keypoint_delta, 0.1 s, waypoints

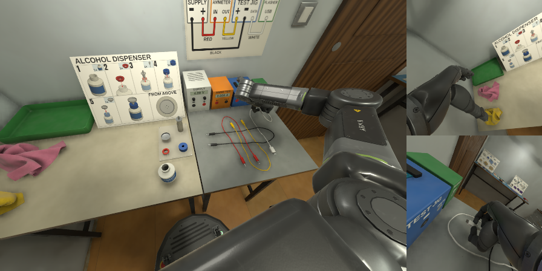R 316 476 541, 21 97 15, 95 -24 20, 0, tips 18 35 105, 19 56 108, 6 45 63, -10 43 56, -22 42 51. L -525 34 163, 0 100 0, 40 0 -92, 96, tips 15 12 123, 21 -106 124, 4 -106 125, -13 -107 122, -28 -104 102. Base. Head -24 48. Camera 513, 2 79 61, 100 -3 0

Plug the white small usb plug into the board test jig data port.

R484501552512499484512497486t502517493i505479481m500500500r500499500l500500500 L500500500500500500499500500 B500500500 E502499
